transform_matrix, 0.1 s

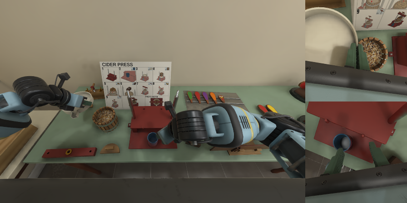R 378 -53 124, 36 22 -91, 57 -82 2, 58. L 509 323 167, 51 -15 -84, -27 -96 1, 3. Base. Head 0 48. Camera 175 0 550, 67 0 -74, 0 -100 0
right matrix: 0.741 0.570 0.356 0.378 0.526 -0.822 0.221 -0.053 0.419 0.024 -0.908 0.124; gripper: 0.058
left matrix: 0.816 -0.265 0.514 0.509 -0.221 -0.964 -0.147 0.323 0.535 0.006 -0.845 0.167; gripper: 0.003
base: 0.000 0.000 0.000
head: -0.002 0.836

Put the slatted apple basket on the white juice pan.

right matrix: 0.636 0.716 0.286 0.376 0.669 -0.697 0.259 -0.104 0.385 0.027 -0.923 0.132
left matrix: 0.807 -0.299 0.509 0.515 -0.249 -0.954 -0.165 0.288 0.535 0.006 -0.845 0.209; gripper: 0.000
